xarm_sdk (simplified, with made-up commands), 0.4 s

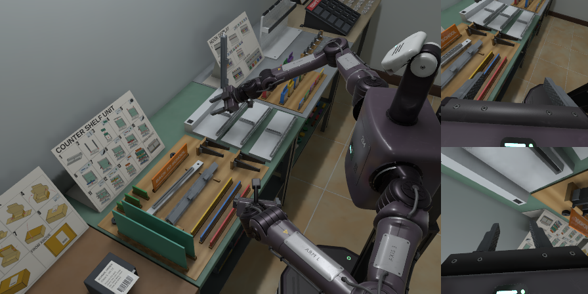R 632 -482 147, 83 -5 -56, -19 91 -36, 55. L 412 85 231, -3 -81 -58, -100 3 1, 110. Base. Camera 441 805 1137, 9 -72 -69, -99 -12 0
right.set_servo_cartesian([632.2, -482.0, 146.8, -147.0, 48.4, -142.6])
right.set_gripper_position(424)
left.set_servo_cartesian([412.5, 84.6, 231.3, 179.4, -54.6, -91.4])
left.set_gripper_position(850)
base.move(0.0, 0.0, 0.0)

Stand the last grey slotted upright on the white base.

right.set_servo_cartesian([641.2, -377.7, 131.1, -151.7, 28.9, -131.0])
left.set_servo_cartesian([412.6, 84.9, 230.9, 179.4, -54.6, -91.4])
